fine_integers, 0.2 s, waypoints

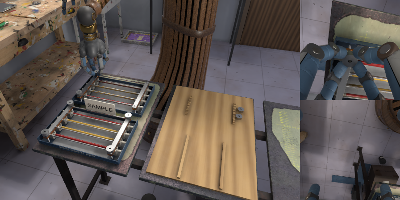R 462 -353 236, 0 0 -100, 0 100 0, 195, tips 0 -110 179, 109 0 179, 0 109 179, -109 0 179. L 629 77 68, 0 1 -100, -100 -1 0, 22, tips 0 20 178, 21 0 179, 0 -21 178, -21 0 179. Camera 1049 1027 730, -48 -59 -65, -77 63 -1
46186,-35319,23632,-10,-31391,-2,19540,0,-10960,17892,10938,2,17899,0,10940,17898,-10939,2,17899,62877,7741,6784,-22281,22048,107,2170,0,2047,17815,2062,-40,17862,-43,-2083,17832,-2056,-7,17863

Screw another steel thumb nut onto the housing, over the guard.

46196,-35337,23635,-9,-31392,-10,19540,0,-10955,17894,10935,2,17900,0,10935,17900,-10935,2,17900,62896,7703,6810,-16907,26485,90,660,0,1002,17273,292,-185,16882,-21,-440,16938,-306,40,16908
